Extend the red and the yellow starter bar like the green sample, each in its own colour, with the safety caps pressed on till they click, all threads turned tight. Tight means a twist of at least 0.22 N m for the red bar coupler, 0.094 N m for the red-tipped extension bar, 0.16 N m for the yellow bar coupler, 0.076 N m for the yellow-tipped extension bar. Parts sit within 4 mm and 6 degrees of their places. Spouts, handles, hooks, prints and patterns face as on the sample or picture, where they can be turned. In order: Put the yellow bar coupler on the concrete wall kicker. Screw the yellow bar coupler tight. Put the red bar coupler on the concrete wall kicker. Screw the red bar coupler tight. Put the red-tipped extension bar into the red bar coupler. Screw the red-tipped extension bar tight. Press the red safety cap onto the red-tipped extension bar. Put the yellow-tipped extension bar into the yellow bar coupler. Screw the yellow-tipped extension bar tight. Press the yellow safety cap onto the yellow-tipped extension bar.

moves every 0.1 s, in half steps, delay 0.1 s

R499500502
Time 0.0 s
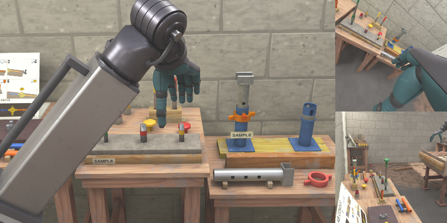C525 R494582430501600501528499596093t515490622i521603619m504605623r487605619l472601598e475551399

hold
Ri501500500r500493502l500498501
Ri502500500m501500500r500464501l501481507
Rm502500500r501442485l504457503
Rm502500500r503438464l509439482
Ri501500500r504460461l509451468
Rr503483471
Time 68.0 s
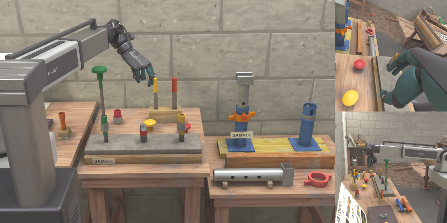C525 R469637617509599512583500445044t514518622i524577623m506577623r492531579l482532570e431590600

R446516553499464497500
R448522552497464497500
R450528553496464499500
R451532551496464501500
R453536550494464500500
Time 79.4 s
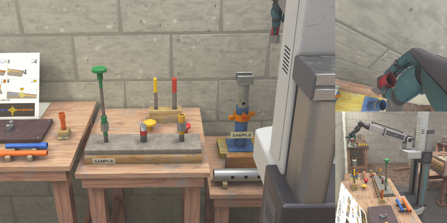C525 R606597654500600500533500594022t515526622i525563623m507563623r492529564l483531557e601555604

R489502494500494500500
R475504487500488500500
R457510479500482500500
R444514472499476502500
R433518467499470502500
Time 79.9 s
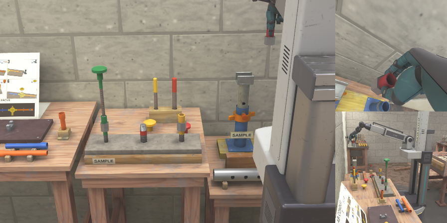C525 R597600650500600500521500598022t515526622i525563623m507563623r492529564l483531557e597557599

R424520463499466502500
R420522462500466500500
R423522461500466500500t501519494r500500498
R424522461499466502500
R424524461499466502500
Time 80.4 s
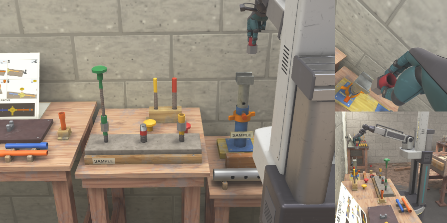C525 R578605641501600500493500600022t515526622i525563623m507563623r492529564l483531557e588561591

R424524463499464502500
R424522463499464502500
R424522463499466502500
R426524462499466502500
R426524462497466501500
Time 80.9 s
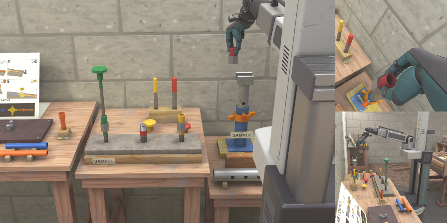C525 R558612631501600500462500592022t515526622i525563623m507563623r492529564l483531557e578567584

R426522464497466501500
R424524463499464502500
R426524462499464502500
R428524463499466502500
R428524465499466502500
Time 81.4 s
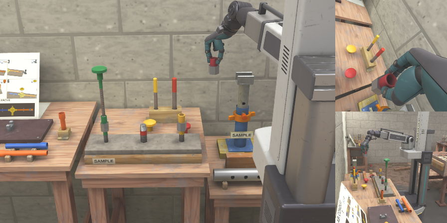C525 R535620619501600500432501574022t515526622i525563623m507563623r492529564l483531557e565574579

R426526464499464502500
R426524464499464502500
R428524465497464501500
R428526465497466501500
R428526465499466502500
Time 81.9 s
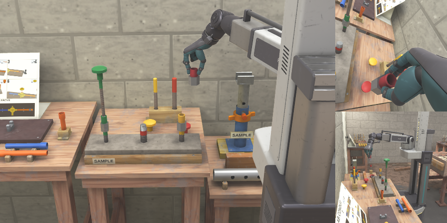C525 R515627609501600500412501548022t515526622i525563623m507563623r492529564l483531557e552580578

R428526463499464502500
R430526463499464502500
R429524465499466502500
R429526465499466502500t503520494m499490496
R432528464497464501500
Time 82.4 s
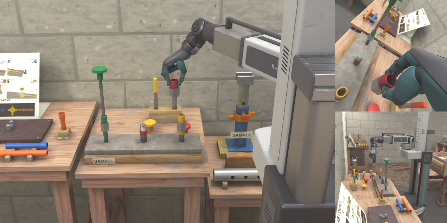C525 R495635599501600500402500518022t515526622i525563623m507563623r492529564l483531557e537586577

R431526466497464501500
R431526466499466502500
R430530463499466502500
R432530464499466502500
R439526469500468500500
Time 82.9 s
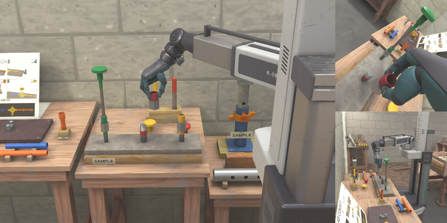C525 R476643589500600500401500485022t515526622i525563623m506563623r492529564l483531557e519593578

R450522474500472500500
R462518481499478502500
R473514487499486502500
R487506494499492502500
hold
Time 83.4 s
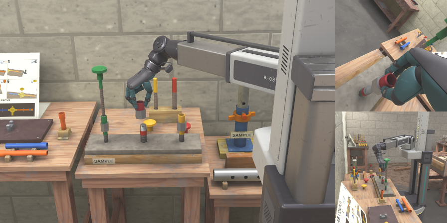C525 R466648584500600500405500468022t515526622i525563623m506563623r492529564l483531557e509598578

hold
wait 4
R504494501
hold
hold
hold
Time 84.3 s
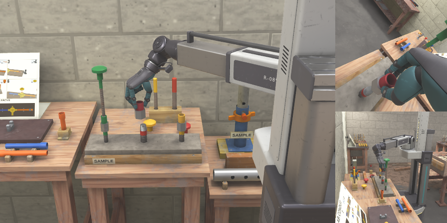C525 R467648584500600500405500468022t515526622i525563623m506563623r492529564l483531557e509597578

R504500501
R506504502
R506506500
R508506501
R508506501499500497500
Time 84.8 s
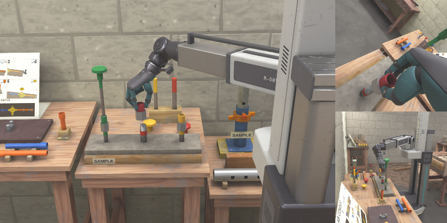C525 R468649584500600500405500468022t515526622i525563623m506563623r492529564l483531557e509599578

R506508500
R506508500
R506508500
R506508502
R504508501
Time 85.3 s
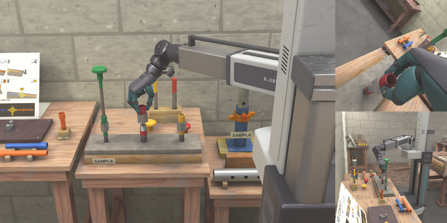C525 R469652584501600500405501468022t515526622i525563623m506563623r492529564l483531557e510601578

R504508501
R504510501
R502510501
R502508501
R502508501t501519493i497490497
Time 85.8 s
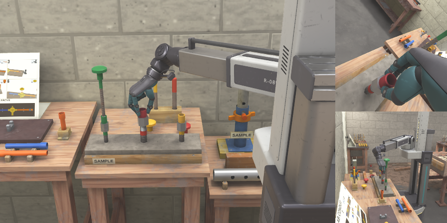C525 R469655584501600500405501468022t515526622i525563623m506563623r492529564l483531557e511603578

R502508501
R501508503
R501508503
R502508501
R502508501
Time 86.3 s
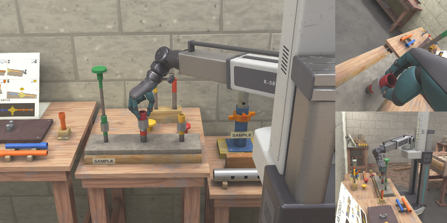C525 R469658584501600500405501468022t514526622i523563623m506563623r492529564l483531557e510606578

R502510501
R504508501
R501496503
hold
hold
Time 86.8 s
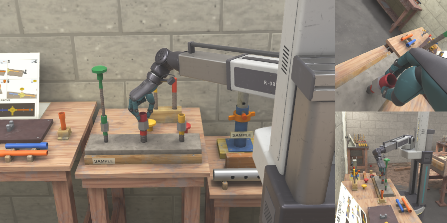C525 R469659583501600500405501468022t515525621i523563623m506562623r492529564l483531557e510607578

R503498503
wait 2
R505498504t501518494i499492498m500491496
R508498503501506503500t500515496i499493499m500492497
R506498502501532503500t500513496i499494499m500493497
R506498502500560500500t500511497
R504500501501584498500t501508498i499494499m500493498
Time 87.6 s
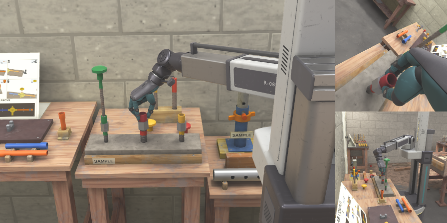C525 R469659583500600500401500489023t514527621i523564623m506564623r492529564l483531557e514607572

R504500501503598499500t501506499i500496499m500494498
R506500502503602499500t501505499m500495498r500501499
R504500501502604501500i500497499r500501500l501500503
R504500499502604501500t501504499r499501501
R504500499503604499500r499500502l500500504
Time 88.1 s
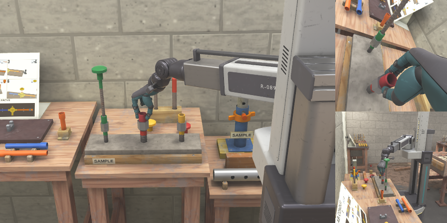C525 R470659584500600499424500565024t514526622i524564623m507565623r492529565l483531557e513607555

R502500501503604499500i499496499
R502502501503606499500m500495498
R502500501503606499500t500501500i500499500m500499500r500500499l501500500
R502500501501602496500t499500500i500501500m500501500l501500498
R502500501501592496500t500499500m500501500
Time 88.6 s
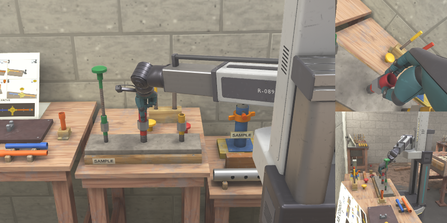C525 R470659584499600500508500600025t514525622i525565623m507565623r492529568l483530560e495607543

R502500501501572498500i500501500m500501500
R502498501501516498500t501499500i500502500m500501500
R502500501501454498500t501497500i500504500m500503500
R504500501498414499500t501495500i499507500m500507500r500500503l500500502
R504500501497396501500t501497500m500506499r500500505l500501508
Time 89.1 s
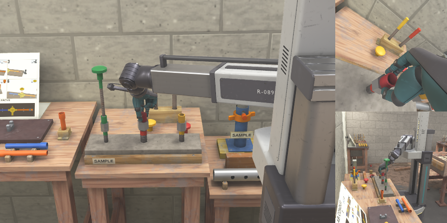C525 R470660584501600500522499597030t514523622i525568624m507569623r492529567l483530558e486608543

R502500501499390502500t501499500m499503499r500500506
R502498501499390502500t500502500i500501499r500500505l500501505
R501498503499390502500m500499500r500501503l500500502
R503498503499392504500t500501500r500501503l500501502
R503498503499392504500l500501502
